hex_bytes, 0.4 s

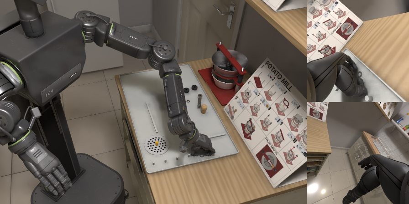R -255 694 428, 0 100 0, 84 0 -54, 81, tips 13 -10 103, 18 89 104, 3 90 105, -11 90 102, -24 88 86. L 197 1010 717, 0 100 0, -100 0 -2, 15, tips 14 -20 90, 14 -59 91, 5 -37 63, -8 -34 55, -18 -33 50. Base. Camera 1012, 0 70 71, 100 0 0

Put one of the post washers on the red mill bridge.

8008008008008008000008008008008008008008008008008008008008008008008038057FB800800800EC28067DF80080484B800800800800800800800800800800800800800
